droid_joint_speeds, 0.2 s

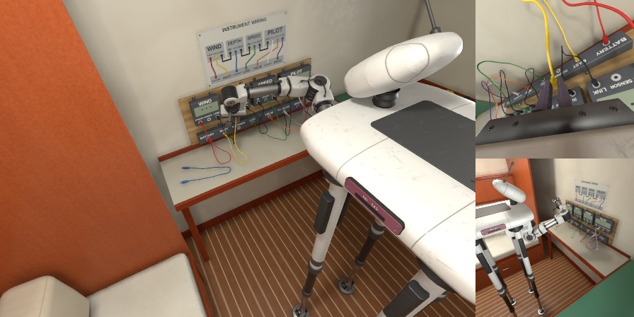R joints 27 112 -83 101 84 -98 100, 767 174 1015, 44 -22 -87, 44 90 -1, 12. Torso joints 565. Base. Camera -185 524 1705, 69 -24 -68, -42 -90 -11

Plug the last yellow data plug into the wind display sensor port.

[-0.39, -0.16, -0.09, -0.37, -0.24, 0.44, -0.94, 1.00, -0.004, 0.000, 0.000, 0.00]
